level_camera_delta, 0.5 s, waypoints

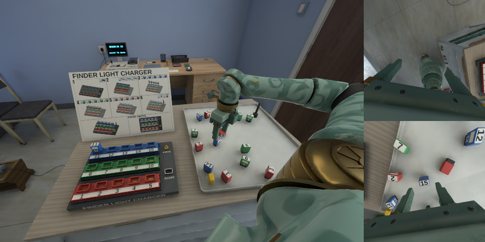R 154 390 410, -1 100 0, 72 0 69, 56. L -474 239 -136, 0 100 0, 44 0 90, 110. Base. Head -44 39. Camera 470, 0 62 78, 100 0 0

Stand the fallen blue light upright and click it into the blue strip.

R498544504500503500500 L500500500 B500500500
